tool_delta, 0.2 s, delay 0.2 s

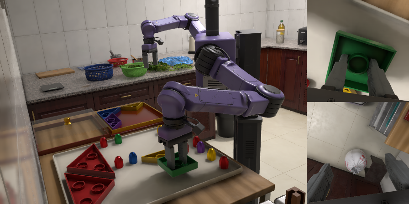R -38 302 1661, 0 100 0, -51 0 -86, 94. L 37 451 778, 0 100 0, -81 0 -58, 37. Base. Camera 502, -2 31 95, 100 8 0

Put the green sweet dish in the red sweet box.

R500500500 L394471469501499485492 B500500500
